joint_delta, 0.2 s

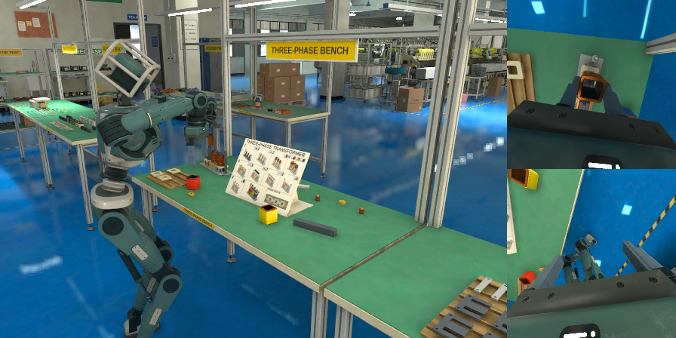R joints 49 115 -25 124 -61 102 -123, 247 -419 1124, 0 1 -100, -57 -82 -1, 110. L joints 108 58 -114 73 -92 91 -66, 507 494 990, -5 25 -97, 98 20 0, 41. Torso joints 394. Base. Camera -32 -1750 1506, 33 89 -30, 94 -35 0

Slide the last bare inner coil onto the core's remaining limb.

R500500499500500500500500 L496499500498500497501494 B500500500
